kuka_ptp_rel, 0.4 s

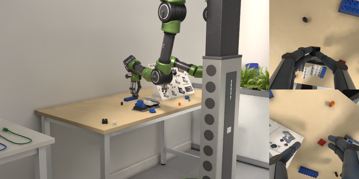R joints -21 -8 118 -39 -96 -113, 421 -162 883, 0 0 -100, -58 82 0, 74, tips 0 -46 145, 12 45 146, -12 45 146. L joints -13 7 98 36 -88 116, 508 53 868, 1 1 -100, 15 -99 0, 8, tips 0 12 144, 12 -13 146, -12 -13 146. Torso joints 661. Base. Camera -1076 1775 1310, 67 -72 -17, -73 -68 0

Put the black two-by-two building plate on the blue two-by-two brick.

R: PTP_REL {A1 0.03, A2 0.04, A3 -0.06, A4 0.02, A5 0.02, A6 -0.02}
L: PTP_REL {A1 6.83, A2 -11.58, A3 15.48, A4 2.11, A5 -9.89, A6 -6.28}
L: GRIP(0.1)
